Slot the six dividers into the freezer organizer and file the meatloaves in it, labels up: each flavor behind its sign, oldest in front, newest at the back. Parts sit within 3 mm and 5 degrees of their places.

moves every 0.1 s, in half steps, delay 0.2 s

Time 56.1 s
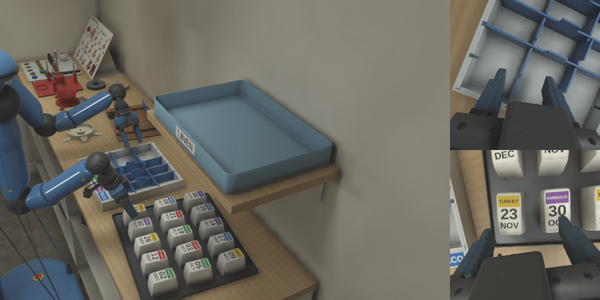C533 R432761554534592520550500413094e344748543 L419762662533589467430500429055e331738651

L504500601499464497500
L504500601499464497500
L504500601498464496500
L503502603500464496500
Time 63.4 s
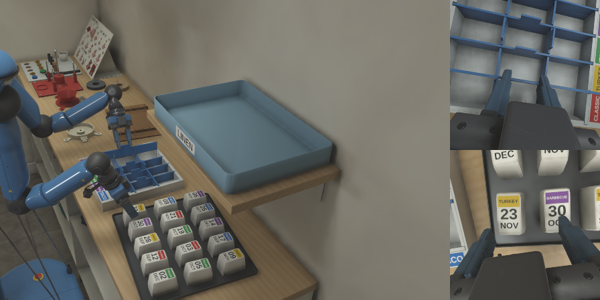C533 R433761554534592520550500413094e344748543 L410762653525582448413496451039e327740652

L503506502502500497500
L500512500505498491500
L498520499
L498524499
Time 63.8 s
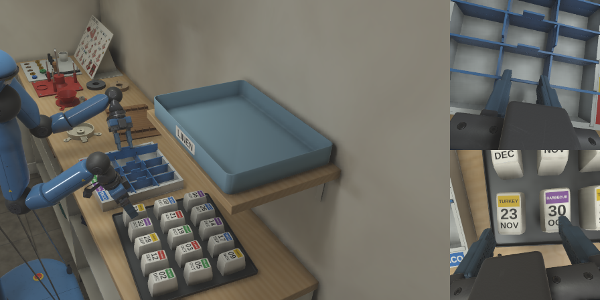C533 R432761554534592520550500413094e344748543 L411765653527582449413498450039e326740652

L500518500
hold
hold
hold
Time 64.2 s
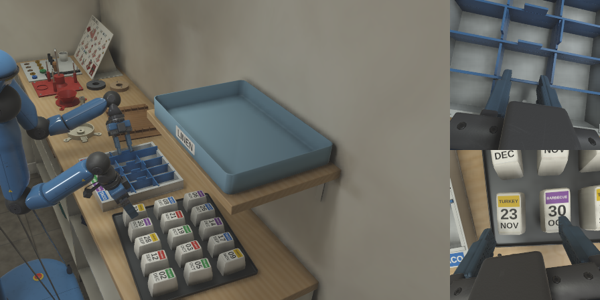C533 R433761554534592520550500413094e344748543 L410769653529582450413500450039e323742650

R509504520501508498465 L500516500
R520510540503518495500 L498532499500500500516
R525512548502520492500 L498526499
R521510543501520494500 L499502502
R512506526502512497500 L501472503
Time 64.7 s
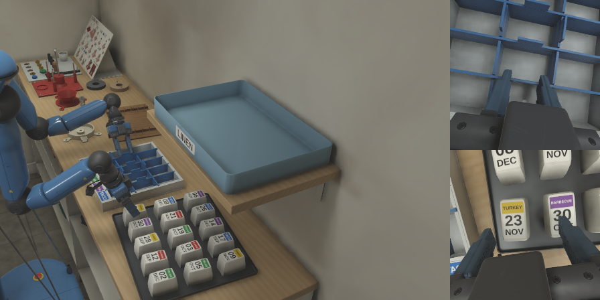C533 R435763559536591518544500410094e344748543 L410773653529582450413500450039e322742650

L499446502
R500500500 L484440511502490501500
L468450525503478502500
L458470535503470502500
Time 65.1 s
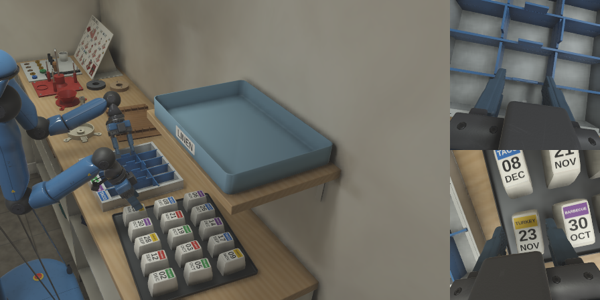C533 R438764565541590515535500406059e344748543 L410768653529582450414500450055e323742650

L453490539503466502500
L450500540502464504500
L452502541502464504500
L452502541502464504500
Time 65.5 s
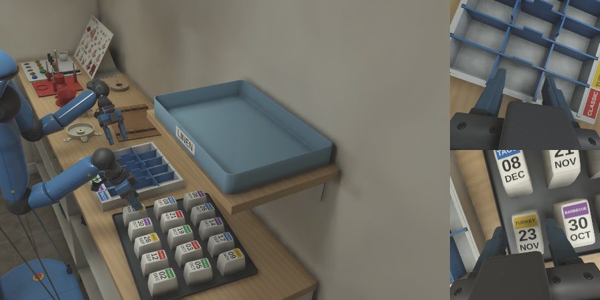C533 R438764565541590515535500407059e344748542 L402760660537584460426500432055e316744649

L452500541502466504500
R500498500 L449500541502466504500
L449502541503464507500
L449502541503464507500
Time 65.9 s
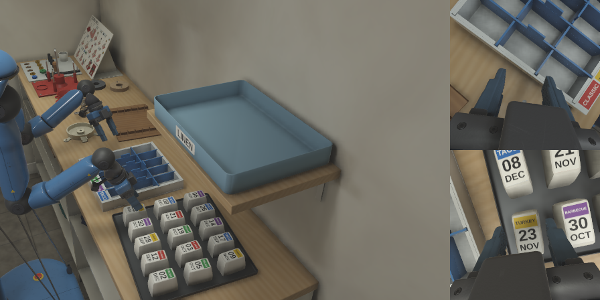C533 R438764565541590515536500407059e344748542 L391761670544585473448500415055e306747646

L449500541501466505500
L449500541501466505500
L449502541501464505500
L449500541501464505500
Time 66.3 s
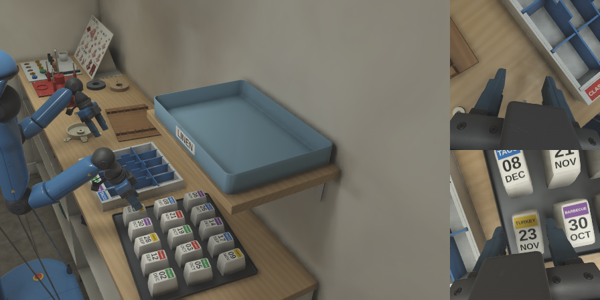C533 R438764565541590515536500407059e344748542 L379761679547587486473500404055e298748642

L447500540500464504500
L447500540500464504500
L447500540501464505500
L447500540501466505500
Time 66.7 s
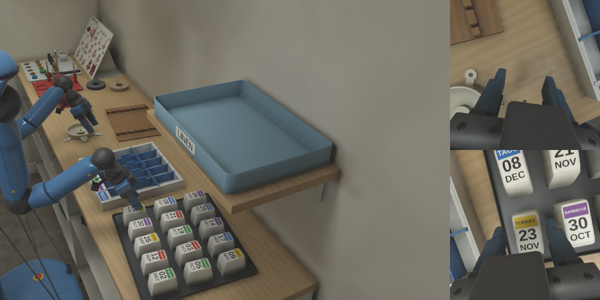C533 R438764565541590515536500407059e344748542 L368761688545589499500499400055e294748638

L447502540500466504500
L446500542499464506500
L448500539499464506500
L454500533500470504500
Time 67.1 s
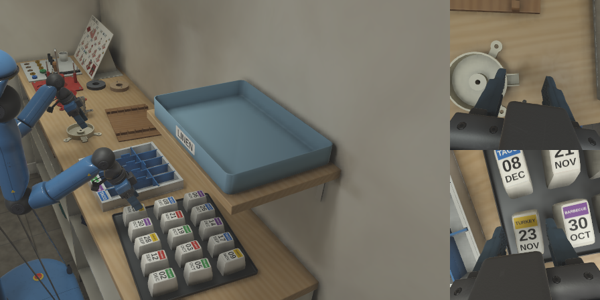C533 R438764565541590515536500407059e344748542 L356761697541591511527500404055e291748635

L463500526498476503500
L479500515499486502500
hold
hold
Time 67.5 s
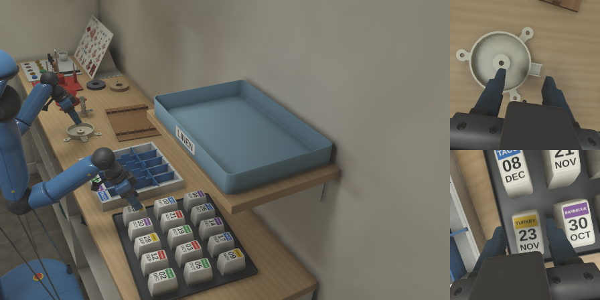C533 R438764565541590515536500407059e344748542 L345761705534592519549499413055e291748635

hold
R501516498500500500497
R501530498
R500536500
